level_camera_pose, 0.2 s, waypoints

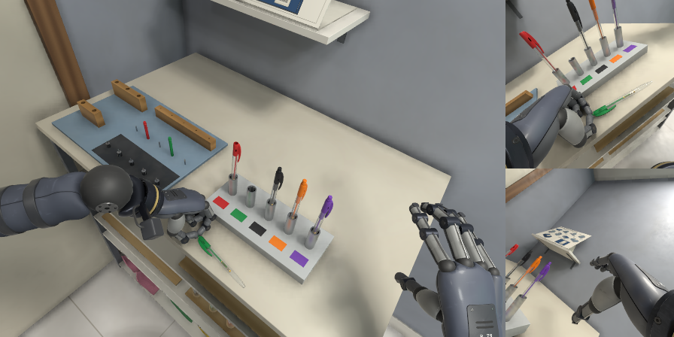R 257 372 215, -7 42 90, -3 -91 42, 96, tips 15 -12 123, 21 106 124, 4 106 125, -13 107 122, -28 104 102. L -68 553 326, 19 97 -13, -76 6 -65, 0, tips 17 -39 106, 19 -51 108, 6 -44 67, -10 -41 60, -22 -40 54. Base. Camera 553, 6 72 69, 100 -8 0
R564593304493542590497409542096t500500500i500500500m500500500r500500500l500500500 L483638332519597487424506435000t500500500i500500500m500500500r500500500l500500500 B500500500

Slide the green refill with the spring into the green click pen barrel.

L483639332t500498499i501504498
